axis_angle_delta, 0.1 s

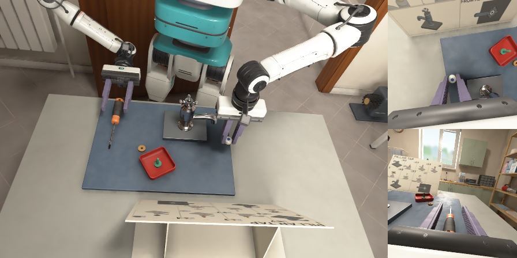R 455 -137 70, 96 26 -10, 26 -96 0, 60. L 467 252 103, 1 0 -100, 29 -96 0, 23. Base. Camera 1007 203 811, -60 -7 -79, -28 95 12

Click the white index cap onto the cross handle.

right position: 0.2 0.0 2.8; rotation: -0.48 0.88 0.00 1.4
left position: -0.2 -0.4 5.6; rotation: 0.19 0.97 -0.14 0.4; gripper: 0.0
